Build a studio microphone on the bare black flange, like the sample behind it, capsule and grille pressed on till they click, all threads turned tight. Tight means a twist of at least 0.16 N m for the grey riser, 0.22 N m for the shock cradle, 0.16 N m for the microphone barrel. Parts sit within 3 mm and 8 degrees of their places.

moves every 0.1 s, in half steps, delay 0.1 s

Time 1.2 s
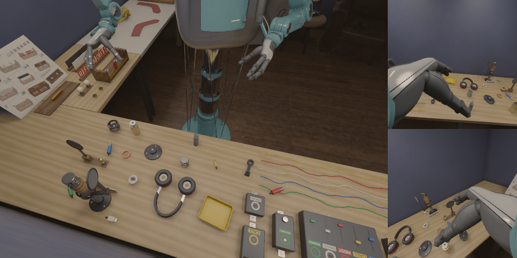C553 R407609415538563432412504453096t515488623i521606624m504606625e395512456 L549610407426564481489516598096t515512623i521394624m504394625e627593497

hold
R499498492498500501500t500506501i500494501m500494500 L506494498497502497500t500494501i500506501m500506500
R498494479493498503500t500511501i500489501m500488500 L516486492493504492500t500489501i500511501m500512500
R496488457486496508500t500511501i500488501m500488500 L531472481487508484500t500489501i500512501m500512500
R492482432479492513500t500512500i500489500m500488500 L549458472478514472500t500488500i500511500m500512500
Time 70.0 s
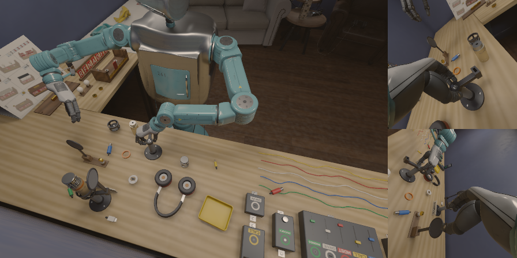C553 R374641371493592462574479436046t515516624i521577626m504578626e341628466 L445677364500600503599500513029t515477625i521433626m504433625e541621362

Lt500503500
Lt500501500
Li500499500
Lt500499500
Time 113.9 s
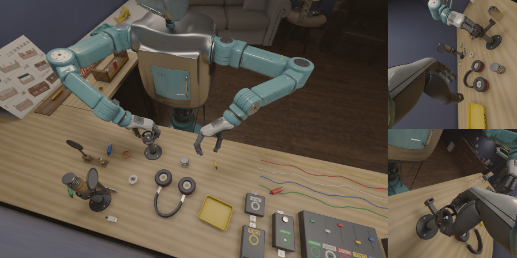C553 R446666364499600500600501499050t515512624i521577625m504577625e370603407 L510646334492592461597517520042t515482625i521425626m504424625e596608397

R503500500499568499500
R503500500500562500500e532408505
R501500501501554499500e533430502
R503500503501550501500m500493499e511478500
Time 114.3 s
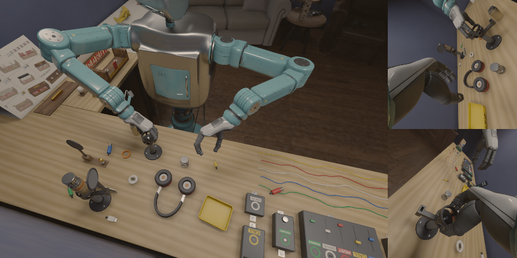C553 R446666364500600500586500450050t515511624i521577625m504577625e371586410 L510646334492592461597516520042t515482625i521425626m504424625e596608397

R503500503501548501500e490518498
R501502501500556500500
R501502499499576501500
R501500499499592501500
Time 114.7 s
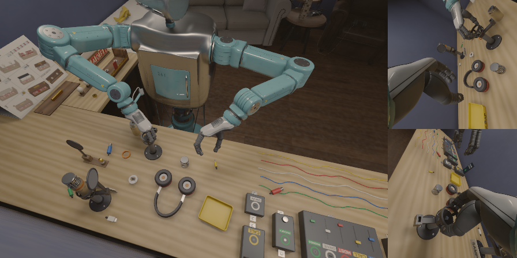C553 R446666364501600501562500421050t514512624i521577625m504577625e371587410 L510646334492592461597516520042t515482625i521425626m504424625e596608397

R503500497499604501500t505520498e557516458
R501500496500610500500e580506453
R500500497501612501500
R501500499500608503500e591510459
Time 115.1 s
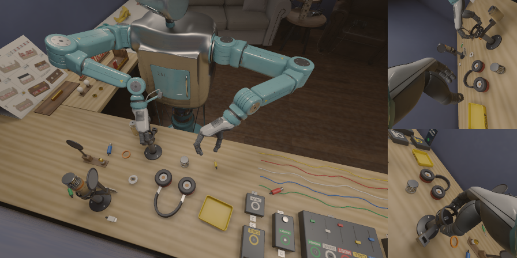C553 R446666364501600500494500400050t514512624i521577625m504577626e380590402 L510646334492592461597516520042t515482625i521425626m504424625e596607397

R500500500500590503500
R497500500500572503500
R496500501501558501500t506518497m500490497
R496502504503552503500
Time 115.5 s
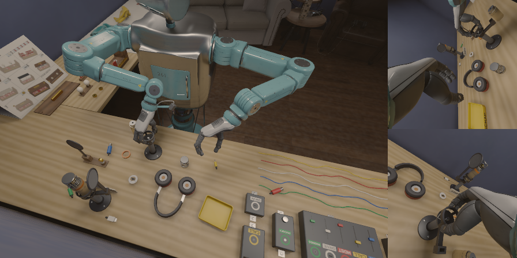C553 R447666363502600500435501424049t513513624i522576625m505579626e395593396 L510646334492592461597517520042t515482625i521425626m504424625e596608397

R494502506501548504500
R494502506501542504500e530508493
R496502507501536501500t509519497
R497502508503530500500
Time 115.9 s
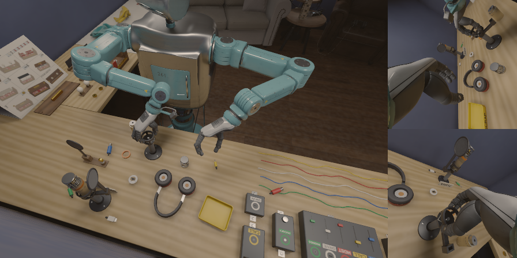C553 R446666362501600499414500449048t516514624i523574625m505579625e402596394 L510646334492592461597517520042t515482625i521425626m504424625e596607397

R496502510504518501500t502516498m499488498
R496502513
R496502513503504503500
hold
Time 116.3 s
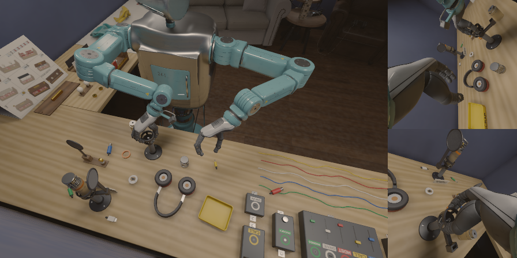C553 R446666361501600499408501460045t519516624i523573625m505579625e403597394 L510646334492592462597517520042t515482625i521425626m504424625e596607397

Rt501511498i498495499m499491498
Rt500504500i499498500m500497500
Rt500499500i500501500m500501500
Rt500499500i500501500m500501500
R498502510t499499500i499501500m500501500
Rt499499500i499500500m500502500
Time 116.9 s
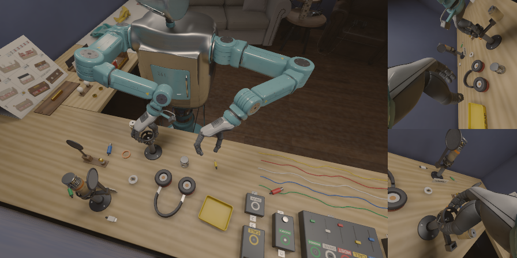C553 R446666363501600499408500461050t520513624i524577625m506581626e403597394 L510646334492592461597517520042t515482625i521425626m504424625e596607397

Rt498496500i499505500m500506500
Rt497493500i499510500m499508500
Rt497495500i498510500m499504500
Rt498498500i499505500m499500500
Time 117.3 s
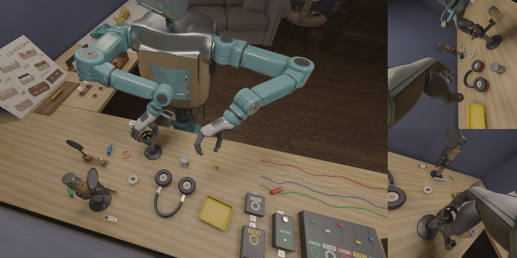C553 R446666363500600500408500461060t518509624i523582625m505587626e404597394 L510646334492592461597517520042t515482625i521425626m504424625e596607397

Ri499500500
Rt499500500
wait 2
R500490500t499497500i500503500m500503500
R499478501499498499500
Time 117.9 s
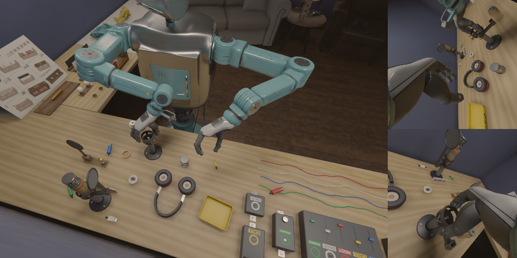C553 R446666363500600500408500461065t516507624i521587625m504587626e404597394 L510646334492592461597517520042t515482625i521425626m504424625e596607397

R493468507496488499500t500498500
R489464514490476498500
R480472525484458498500
R471482531484440501500e429466527
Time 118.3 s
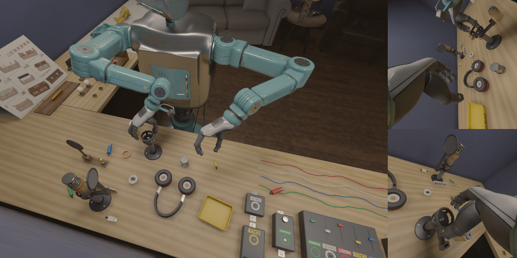C553 R445660365501600497412500453070t515504624i521589626m504590626e400593395 L510646334492592461597517520042t515482625i521425626m504424625e596607397

R467492535494426503500e416468537
R467498532504418507500e412476544
R466500519511414509500e403482555
R466500505513414507500e403492564
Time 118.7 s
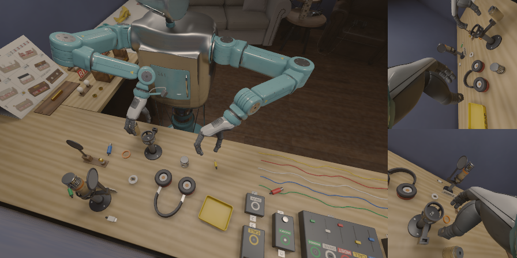C553 R438658371502600492446495416070t515504624i521590625m504590626e383587402 L510646334492592461597517520042t515482625i521425626m504424625e596607397

R463500497510412504500e400504575
R458500497506410503500e400510587
R449504511501410501500e406516598
R447508529500412500500e420512601
